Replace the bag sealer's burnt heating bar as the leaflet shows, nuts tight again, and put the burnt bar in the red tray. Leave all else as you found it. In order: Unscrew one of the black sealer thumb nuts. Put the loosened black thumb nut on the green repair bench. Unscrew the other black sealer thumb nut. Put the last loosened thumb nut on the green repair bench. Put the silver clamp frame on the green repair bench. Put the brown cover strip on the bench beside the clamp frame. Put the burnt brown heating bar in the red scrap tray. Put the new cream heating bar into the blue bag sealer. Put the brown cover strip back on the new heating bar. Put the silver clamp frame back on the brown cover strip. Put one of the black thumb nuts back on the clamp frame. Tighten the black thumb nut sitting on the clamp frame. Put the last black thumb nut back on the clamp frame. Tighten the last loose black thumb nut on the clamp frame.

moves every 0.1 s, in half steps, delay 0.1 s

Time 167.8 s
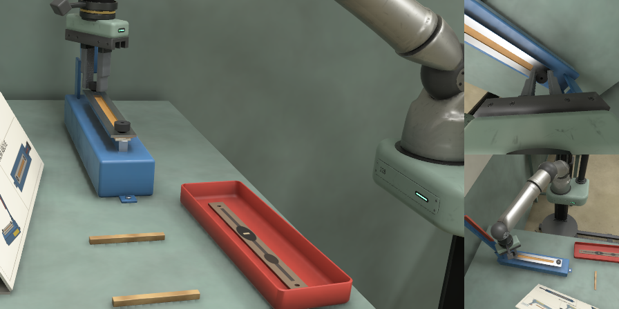C518 R443585579500600499415500553024e533512573

R503502504501602498500
R503502504501594498500
R503502504501558498500
hold
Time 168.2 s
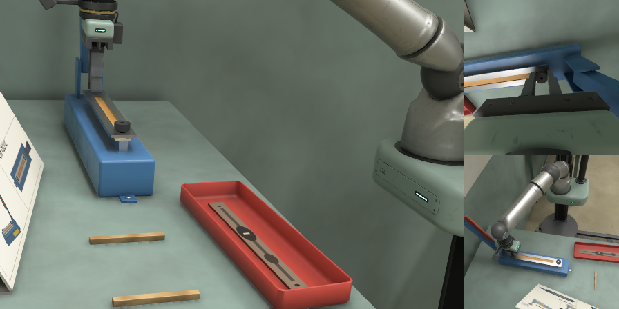C518 R443585579500600500474500597024e533514570

R503502504501504498500
hold
R503502504501502498511
hold
R502502501500500500500
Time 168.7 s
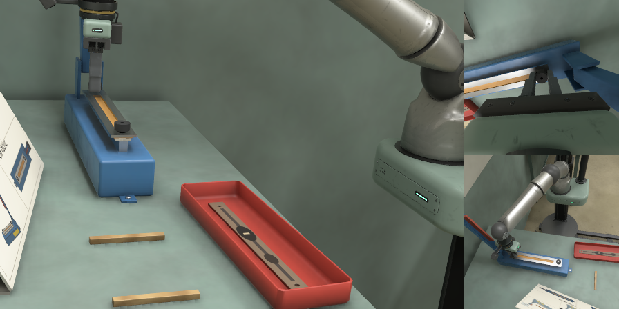C518 R443585579500600500483500599024e532514569

hold
R501498498500492500500
R500500500500458500500
R500500500500420500500
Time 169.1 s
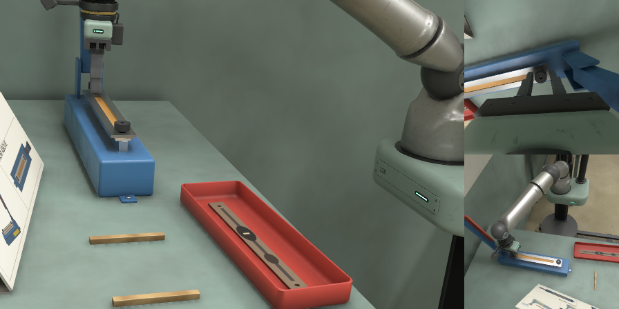C518 R444585580500600500481500598035e533514569

R499500502500404500500
R499500502500400500500
R500500500500400500500
R500500500500400500500
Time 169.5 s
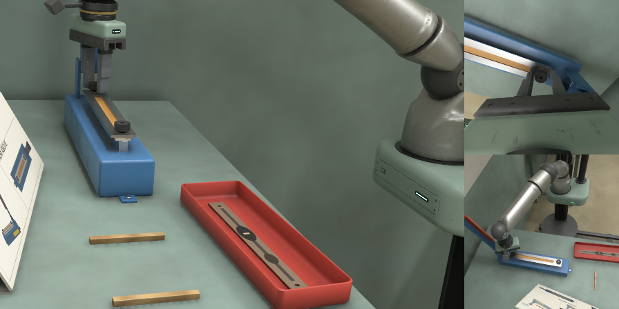C518 R443585580500600500430500572035e533513573

R500500500500400500500
R500500500500400500500
R500500500500400500500
R500500500500400500500
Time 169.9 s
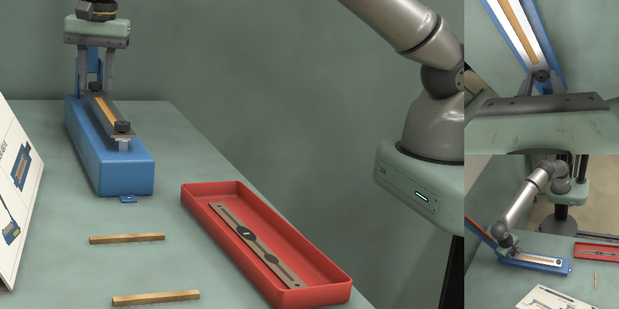C518 R443585580500600500400500493035e533511577

R500500500500400500500
R500500500500400500500
R500500500500400500500
R500498500500402500500
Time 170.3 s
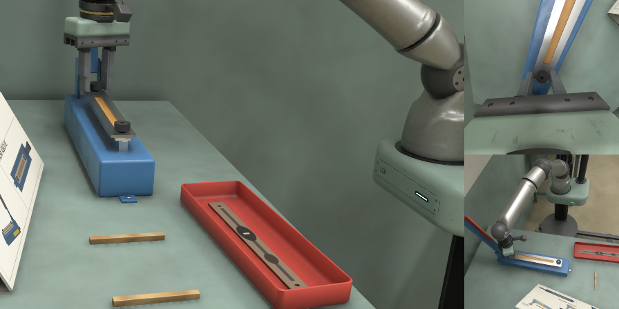C518 R443585580500600500433500425035e533510581

R500500500500402500500
R500500500500400500500
R500500500501400498500
R501500498501400498500
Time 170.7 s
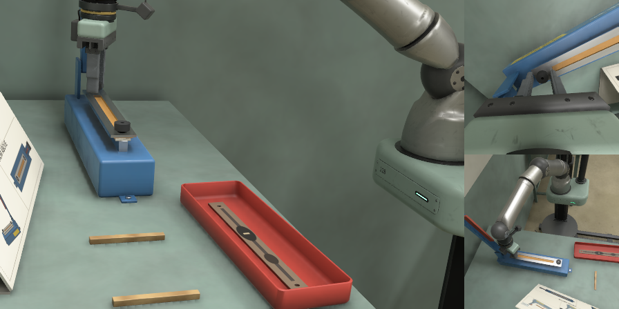C518 R443585580500600500503500400035e532510585

R500502500500400500500
R500500500500400500500
R500500500500402500500
R500500500500406500500
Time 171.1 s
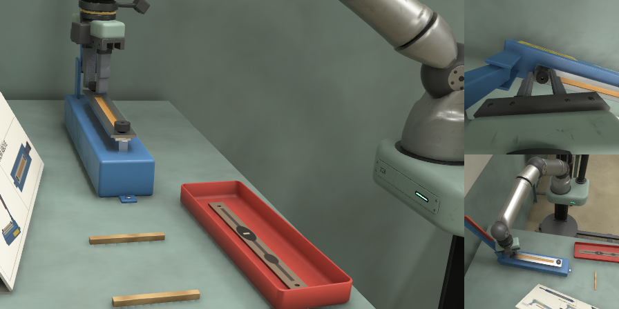C518 R443585580500600500572500431035e532510589

R500498500500428500500
R501498498500454500500
R499498497500478500500
R500498500500494500500
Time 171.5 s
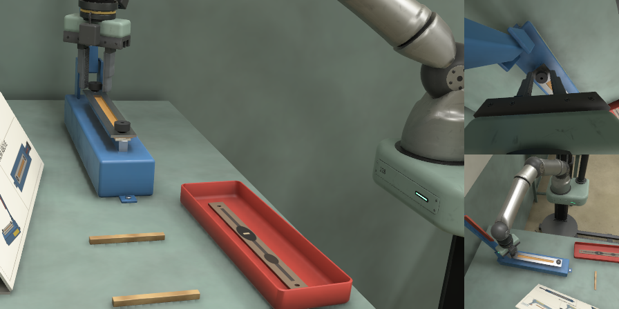C518 R444585579500600500598500479035e532510592

hold
R500500500500500500466
hold
hold
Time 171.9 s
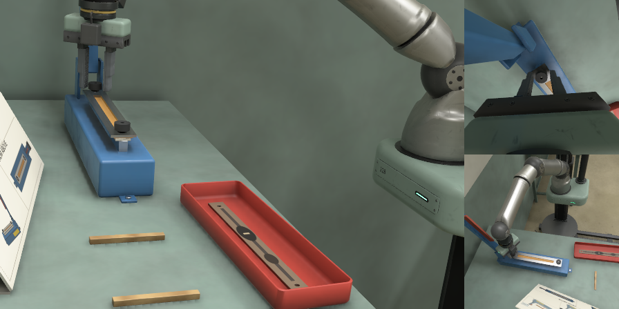C518 R444584579500600500598500482035e532510592

hold
R500500500500502500500
R500500500500516500500
R500500500500534500500
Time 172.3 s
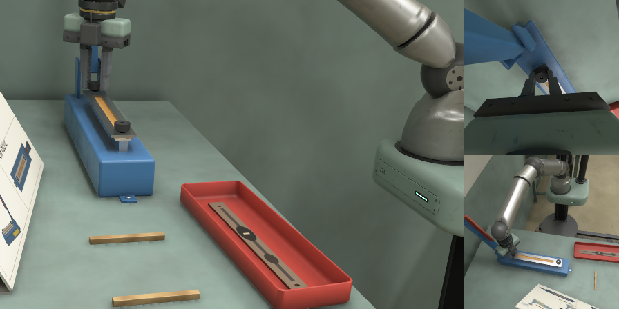C518 R443584579500600500598500480024e532511592

R500502500500562500500
R500502500500588500500
R500502500500598500500
R500500500500600500500
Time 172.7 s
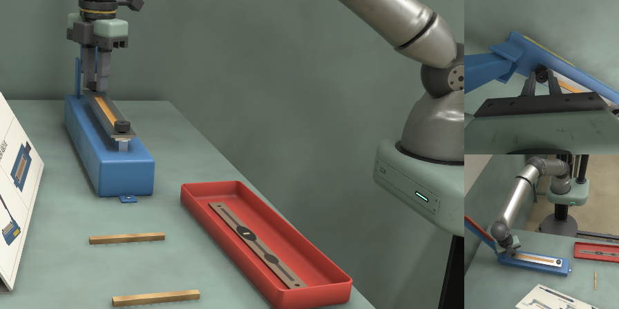C518 R443584579500600500574500433024e532510590

R500500500500600500500
R500500500500600500500
R500500500500600500500
R499500502500600500500
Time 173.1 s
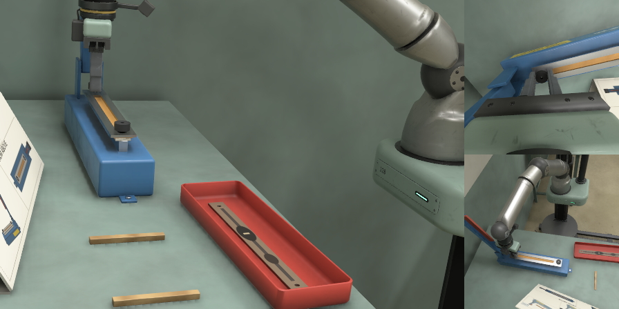C518 R444584579500600500506500400024e532510586

R499500502500598500500
R499500502500600500500
R499500502502600501500
R499500502502600501500
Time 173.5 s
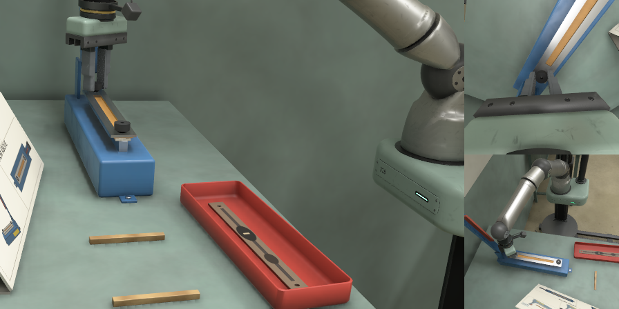C518 R443585579500600500435500424024e532510582

R499500502500600500500
R499500502500600500500
R501500503500600500500
R501500503500600500500
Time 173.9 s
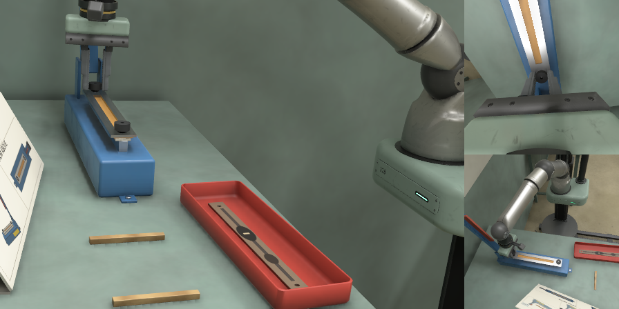C518 R443585579500600499400500490024e533511578

R501500503501600498500
R501500503501600498500
R501500503501600498500
R501500503501600498500
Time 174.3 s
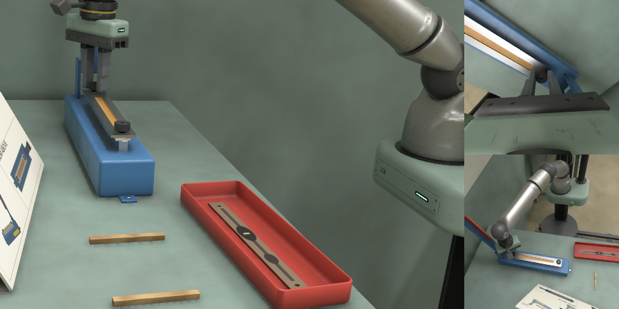C518 R443585579500600500421500562024e533512574

R501500503501600498500
R502500501501592498500
R502500501500556500500
R502500501500520500500
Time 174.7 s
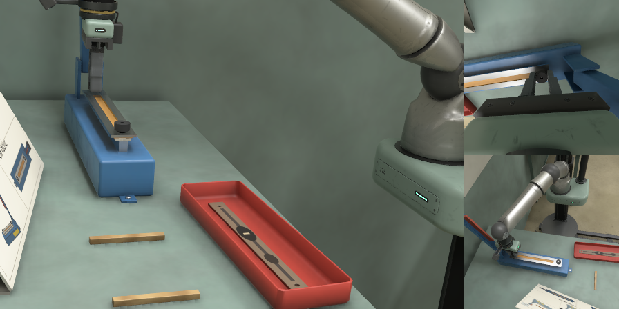C518 R443585579500600500480500598024e533514570

hold
hold
R502500501501498498510
hold
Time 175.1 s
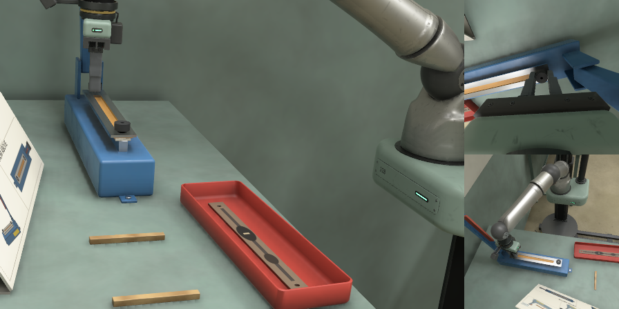C518 R443585579500600500484500599029e533514569

R500500500500492500500
R500500500500456500500
R500500500500418500500
R500500500500404500500
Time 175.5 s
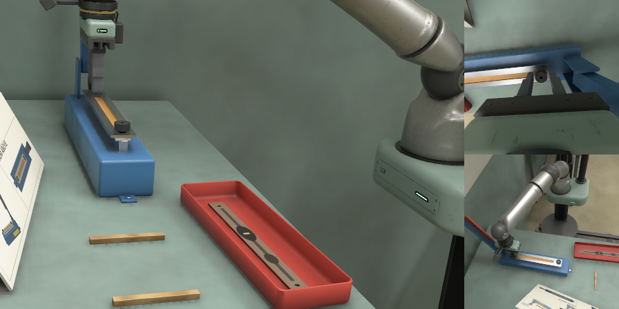C518 R443585580500600500461500592034e532514570

R500500500500400500500
R500500500500400500500
R500500500500402500500
R501500498500400500500
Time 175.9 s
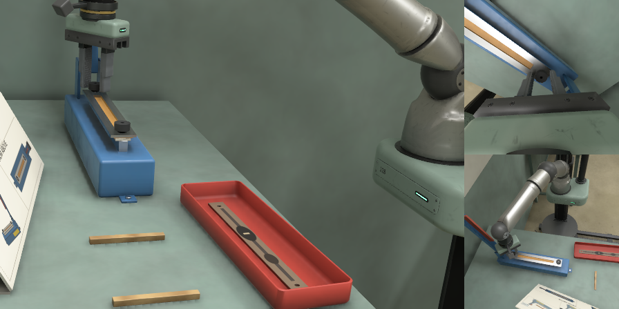C518 R443585580500600500408500540034e533512574

R500500500500400500500
R500500500500400500500
R499500502500400500500
R500500500500400500500
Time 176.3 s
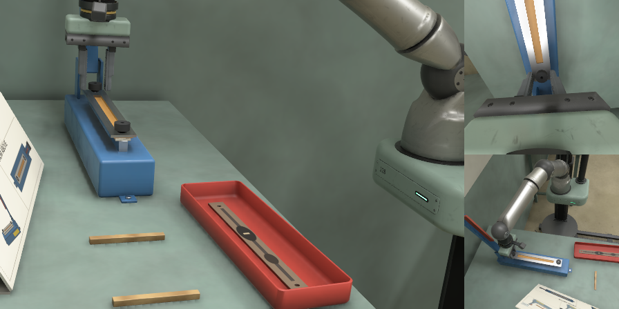C518 R443585579500600500406500465034e533511578

R500500500500400500500
R500500500501400498500
R500500500501400498500
R500500500500402500500
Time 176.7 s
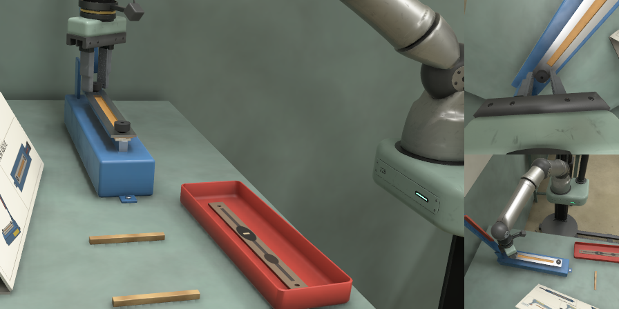C518 R443585579500600500449500414034e533510582

R500498500500402500500
R500500500500400500500
R501502498500400500500
R502500501500402500500
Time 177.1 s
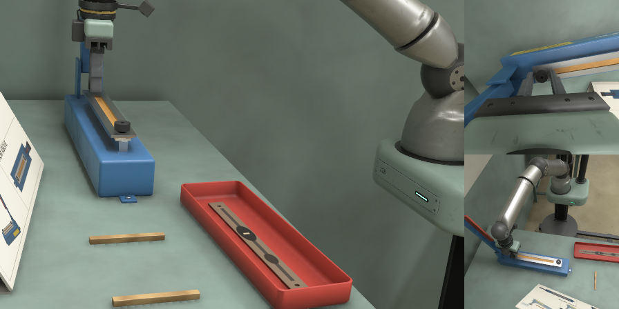C518 R443585579500600500523500403034e532510586

R500500500501400498500
R500500500501400498500
R500500500500406500500
R500500500500428500500
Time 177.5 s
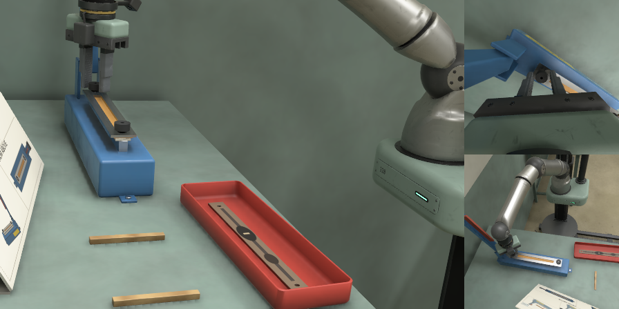C518 R443585579500600500584500446034e532510590

R500502500500454500500
R500502500500478500500
R500498500500494500500
hold
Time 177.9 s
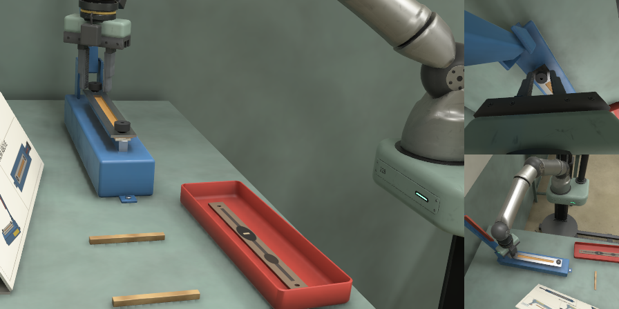C518 R444585580500600500598500482034e532511592

R500500500500500500466
hold
hold
hold
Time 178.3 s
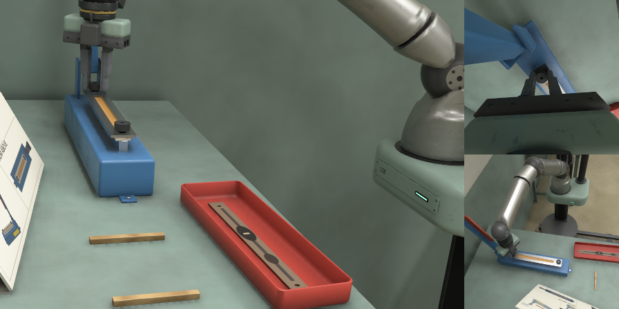C518 R443585580500600500598500482023e532511592

R500500500500502500500
R500500500500516500500
R500500500500534500500
R500500500500562500500
R500500500500588500500
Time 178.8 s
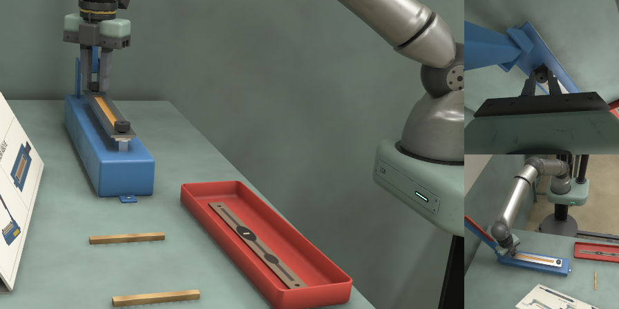C518 R443585580500600500596500474023e532510592

R500500500500598500500
R500500500500600500500
R500500500500600500500
R498500499500600500500
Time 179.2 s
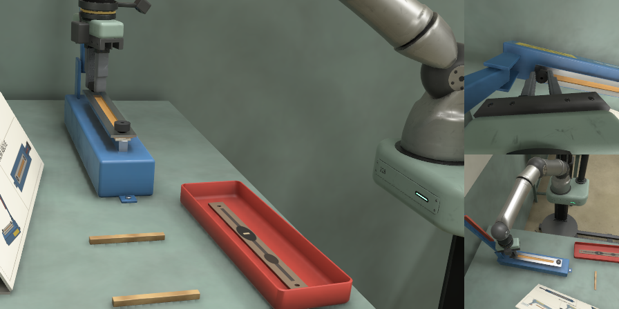C518 R444585579500600500552500415023e532510588

R500500500500600500500
R499500502500600500500
R499500502500600500500
R499500502502600501500
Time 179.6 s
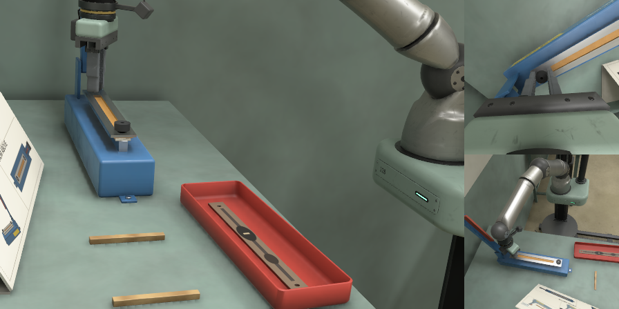C518 R444585579501600500478500402023e532510584

R499500502502600501500
R499500502500600500500
R499500502500600500500
R499500502502600501500
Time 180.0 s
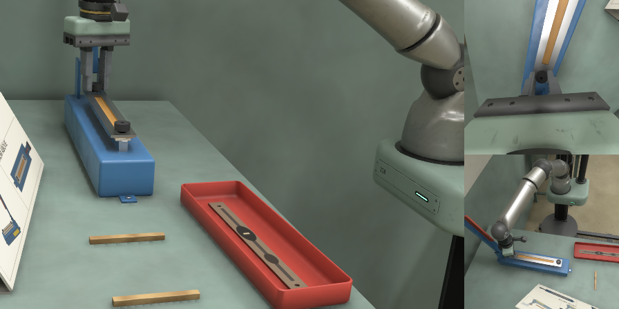C518 R443585579500600500416500445023e533511580

R501500503502600501500
R501500503500600500500
R501500503500600500500
R501500503501600498500
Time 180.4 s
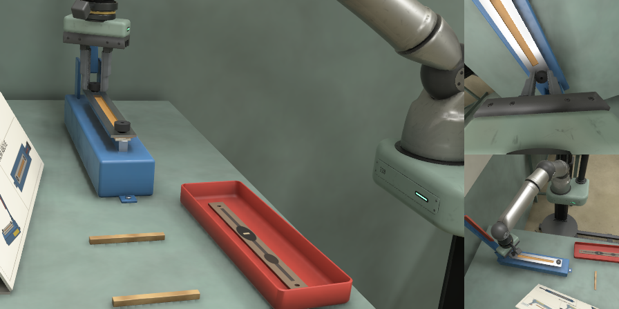C518 R443585579500600500402500519023e533512576

R501500503501600498500
R501500503500600500500
R501500503500600500500
R502500501501592498500
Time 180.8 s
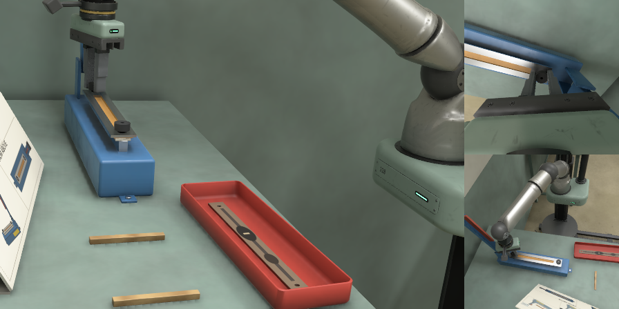C518 R443585579500600500443500582023e533513572

R502500501501556498500
R502500501500520500500
hold
hold
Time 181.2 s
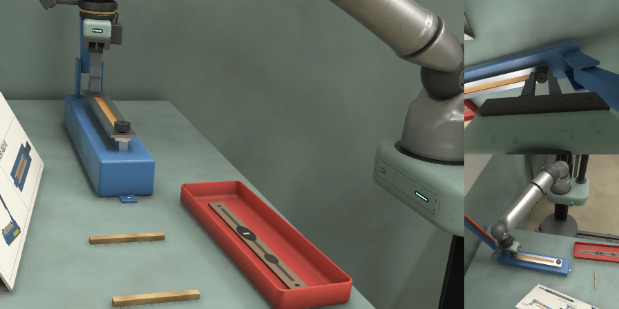C518 R443585579500600500484500599023e533514570

R502500501501498498511
hold
hold
hold
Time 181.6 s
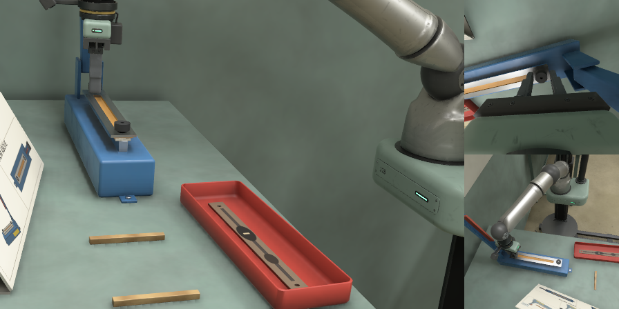C518 R443585579500600500484500599034e532514570

R500500500500492500500
R500500500500458500500
R500500500500420500500
R500500500500402500500
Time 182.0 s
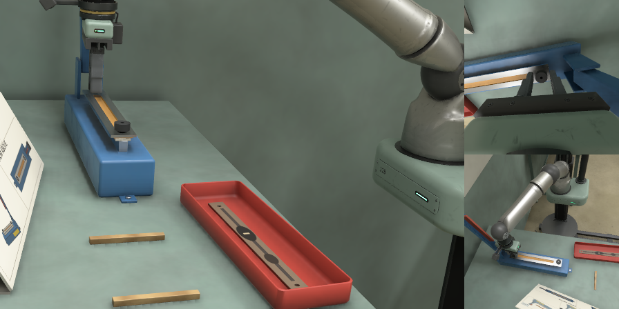C518 R443585579500600500470500595034e532514570

R500500500500400500500
R500500500500400500500
R500500500500400500500
R500500500500400500500
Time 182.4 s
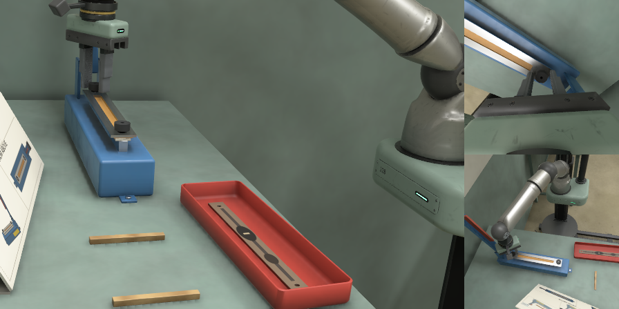C518 R443585579500600500412500548034e533512574

R500500500500402500500
R500500500498400499500
R500500500500400500500
R500500500500400500500
